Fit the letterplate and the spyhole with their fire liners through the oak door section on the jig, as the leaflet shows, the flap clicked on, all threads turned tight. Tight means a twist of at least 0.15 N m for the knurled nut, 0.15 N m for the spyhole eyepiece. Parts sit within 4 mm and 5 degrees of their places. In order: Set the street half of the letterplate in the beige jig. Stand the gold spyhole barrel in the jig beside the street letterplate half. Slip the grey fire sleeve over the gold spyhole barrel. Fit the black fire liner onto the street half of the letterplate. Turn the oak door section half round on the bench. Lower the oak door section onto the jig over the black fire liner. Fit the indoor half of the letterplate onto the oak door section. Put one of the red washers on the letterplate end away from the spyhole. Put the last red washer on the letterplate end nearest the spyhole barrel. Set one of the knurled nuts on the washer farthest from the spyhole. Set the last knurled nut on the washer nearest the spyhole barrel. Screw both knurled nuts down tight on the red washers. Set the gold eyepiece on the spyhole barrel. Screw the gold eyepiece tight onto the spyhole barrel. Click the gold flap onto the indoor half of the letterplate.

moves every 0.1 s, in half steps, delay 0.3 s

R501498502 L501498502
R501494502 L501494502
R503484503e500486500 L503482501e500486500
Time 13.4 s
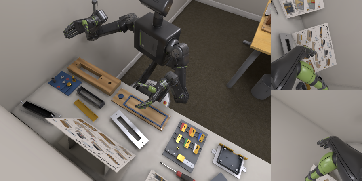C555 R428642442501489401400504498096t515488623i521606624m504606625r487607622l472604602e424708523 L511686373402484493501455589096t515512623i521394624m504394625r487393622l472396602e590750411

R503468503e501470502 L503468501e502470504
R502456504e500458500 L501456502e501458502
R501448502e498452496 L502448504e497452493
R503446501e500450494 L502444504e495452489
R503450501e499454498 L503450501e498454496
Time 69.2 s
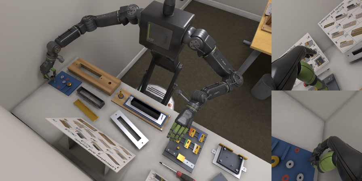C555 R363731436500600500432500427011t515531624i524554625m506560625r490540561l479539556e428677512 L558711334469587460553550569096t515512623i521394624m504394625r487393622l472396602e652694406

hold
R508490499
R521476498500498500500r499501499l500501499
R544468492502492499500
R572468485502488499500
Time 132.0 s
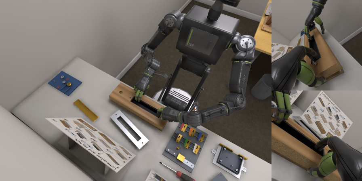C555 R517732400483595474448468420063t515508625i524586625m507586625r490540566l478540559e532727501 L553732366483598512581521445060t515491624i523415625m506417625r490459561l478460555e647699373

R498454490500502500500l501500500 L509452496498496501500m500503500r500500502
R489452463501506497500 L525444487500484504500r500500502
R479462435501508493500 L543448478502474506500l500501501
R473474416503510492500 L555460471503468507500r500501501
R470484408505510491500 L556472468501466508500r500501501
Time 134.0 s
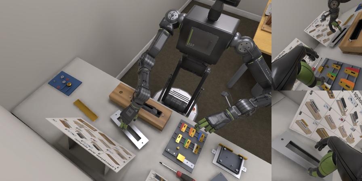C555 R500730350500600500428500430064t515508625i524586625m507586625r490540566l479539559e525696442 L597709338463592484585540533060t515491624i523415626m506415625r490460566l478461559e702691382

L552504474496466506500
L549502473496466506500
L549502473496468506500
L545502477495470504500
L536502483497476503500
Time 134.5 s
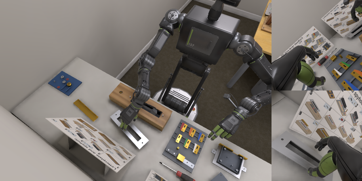C555 R500730350500600500428500430064t515508625i524586625m507586625r490540566l479539559e525696442 L613710328466588468566547559060t515491624i523415626m506415625r490460566l478461559e712691392

L520500490498486501500
hold
hold
hold
hold
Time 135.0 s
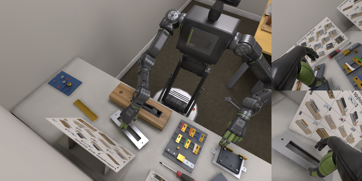C555 R500730350500600500428500430064t515508625i524586625m507586625r490540566l479539559e525696442 L621711323469587461553550569060t515491624i523415626m506415625r490460566l478461559e713696397

R500498504
L498498505
hold
L497496503
hold
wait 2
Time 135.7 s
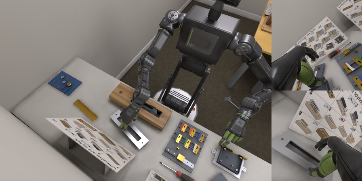C555 R500730350500600500428500430064t515508625i524586625m507586625r490540566l479539559e525696442 L620711323470587461553550569060t515491624i523415626m506415625r490460566l478461559e713696397

R497510499500502500500t500488500i500512500m500512500
R496524495498504501500
R498534494i500508500
R498538496499502498500
R497532499
R496522502500502500500
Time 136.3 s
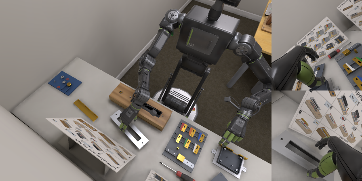C555 R499733349500600500427500431083t515498625i524596626m507595625r490540566l479539559e526696442 L620711323470587461553550569060t515491624i523415626m506415625r490460566l478461559e712696397

R499512503
hold
hold
hold
hold
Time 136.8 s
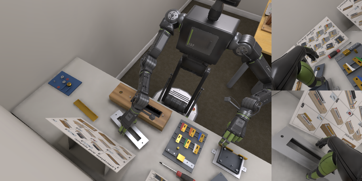C555 R499741348500600500426500432087t515496625i524598626m507598625r490540566l479539559e528697441 L620711323470587461553550569060t515491624i523415626m506415625r490460566l478461559e712696397

hold
R498498505
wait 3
Rt500505500i500496500m500494500
hold
Ri500496500m500494501
Rt500504500i500496500m500495501
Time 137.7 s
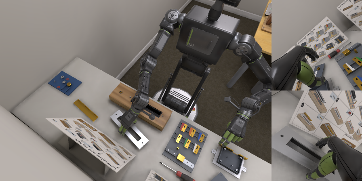C555 R499741348500600500426500432087t515496625i524598626m507598625r490540566l479539559e528697441 L620711323470587461553550569060t515491624i523415626m506415625r490460566l478461559e712696397

Rt500504500i500496500m500495500
Rt500504500i500496500m500500499
Rt500499500i500496500
Rt500507500i500498500m500496500
Rt501524499i499490500m499487499r500501498l500500498
Rt502539494i499482499m499481497r500500497
R499490503t502543492i498479499m499479496r500500497l501500497
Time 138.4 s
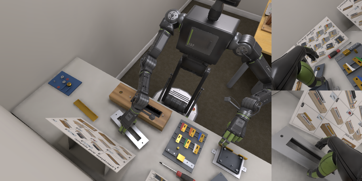C555 R499741348500600500426500432074t515502624i524590625m507591625r490540566l479539559e528697441 L620711323470587461553550569060t515491624i523415626m506415625r490460566l478461559e712696397

R499478503t503544491i498477498m500477495r500500497
R499466503r500500497l501500498
R501460502i499477498r500500497l500500498
R501464502m499477496r500500497l500500498
R500478504
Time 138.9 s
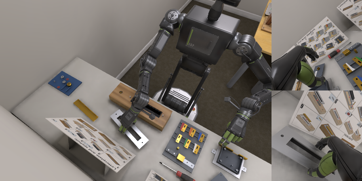C555 R499738348500600500426500432069t516505625i523589625m506589625r490540562l479539556e528697441 L620711323470587461553550569060t515491624i523415626m506415625r490460566l478461559e712696397

Rt502543491r500501498l500501498
hold
hold
Rr499501499l500501499
R502492504
R502472506
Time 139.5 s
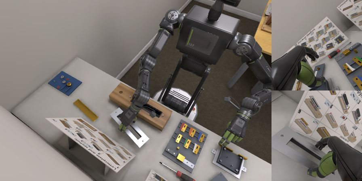C555 R499733348500600500426500432069t515505625i524589625m506589625r491541558l479540552e527696441 L620711323470587461553550569060t515491624i523415626m506415625r490460566l478461559e712696397

R505452511500498500500r500501499l500501499
R521436530500494500500
R538432554500490500500
R547434567500488500500e465514541
R551440574502488499500e457504542
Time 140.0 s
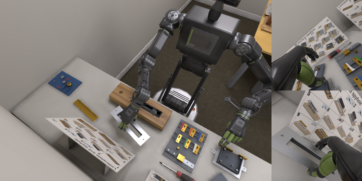C555 R500727350500600500427500432069t515505625i524589625m506589625r490542557l478542551e526695441 L620711323470587461553550569060t515491624i523415626m506415625r490460566l478461559e712696397

R555454579504486498500e469510539
R558468582504484498500e482522540 L499498503
R561488583503484501500e490530543
R557506578503486501500
R543528560504490498500
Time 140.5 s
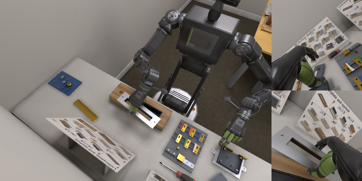C555 R513712368499600500436500423069t515505625i524589625m506589625r490542556l478542551e518700452 L620711323470587461553550569060t515491624i523415626m506415625r490460566l478461559e712696397

R525542539504492498500
R512548519
R503542507
R500524504499500498500
hold
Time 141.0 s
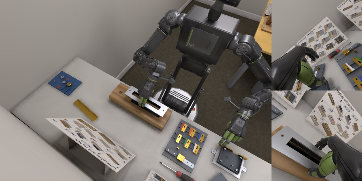C555 R525718384498600502444500417069t515505625i524589625m506589625r490542556l478542551e517708464 L620711324470587461553550569060t515491624i523415626m506415625r490460566l478461559e712697396

hold
R501496502
R500498500
R501498491500498500500
R501498482
R501498487500498500500
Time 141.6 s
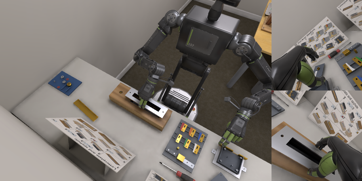C555 R525722384499600502444501417069t515505625i524589625m506589625r490542556l478542551e518711467 L620711323470587461553550569060t515491624i523415626m506415625r490460566l478461559e712697396

hold
R501496502
hold
hold
R499504503
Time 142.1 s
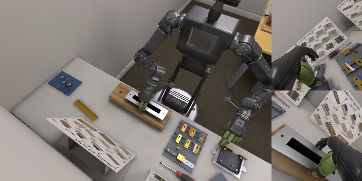C555 R525723381499600502445501416069t515505625i524589625m506589625r490542556l478542551e518710465 L620711323470587461553550569060t515491624i523415626m506415625r490460566l478461559e712697396

R499512503
R498514505
R500510504
hold
hold
R499496503
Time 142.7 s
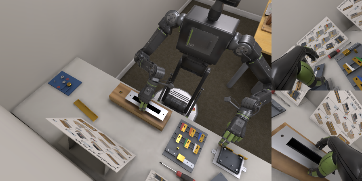C555 R525725381499600502445501416069t515505625i524589625m506589625r490542556l478542551e519711466 L620711323470587461553550569060t515491624i523415626m506415625r490460566l478461559e712697396

hold
R499498503
R499502503
R499508503
R499510503
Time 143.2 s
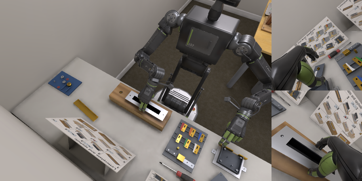C555 R525726381499600502445501416069t515505625i524589625m506589625r490542556l478542551e519711466 L620711323470587461553550569060t515491624i523415626m506415625r490460566l478461559e712697396

R499508503
R501504502
hold
hold
hold
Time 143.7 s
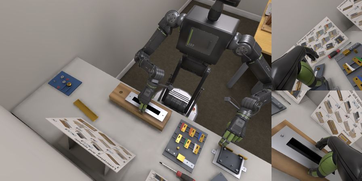C555 R525729381499600502445501416069t515505625i524589625m506589625r490542556l478542551e519712467 L620711323470587461553550569060t515491624i523415626m506415625r490460566l478461559e712697396

R500498504t500523498i499488500m500488499
Rt501500500i500499500m500499500
R499496503t500498500i500502500m500502500
Rt500497500i500504500m500504500
Rt500491500i500509500m500509500r500499502l500499501
Rt500492500i500506500m500506500r500497503l501498505
Rt500496500r500499506l500499503
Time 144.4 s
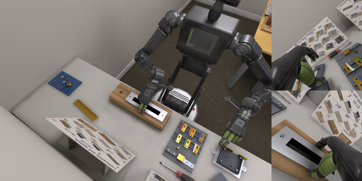C555 R525729381499600502445501416074t515502625i524591625m506591625r490542556l478542551e519712467 L620711323470587461553550569060t515491624i523415626m506415625r490460566l478461559e712697396

Rt500501500r500500504l501498503
Rr500499503l501498503
Rr500500502
Rr500500502l500500502
Rr500500502l500500502
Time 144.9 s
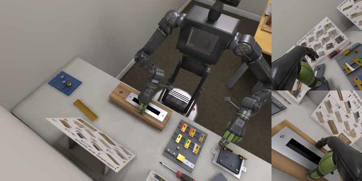C555 R525729381499600502445501416086t515496625i524597625m506597625r490540562l479539556e519712467 L620711323470587461553550569060t515491624i523415626m506415625r490460566l478461559e712697396

R500486504r500500502
R498464505498500501500
R484450520493500505500l500501501
R461456547489500509500
R441472572482502514500
R431484583478502516500e459498615
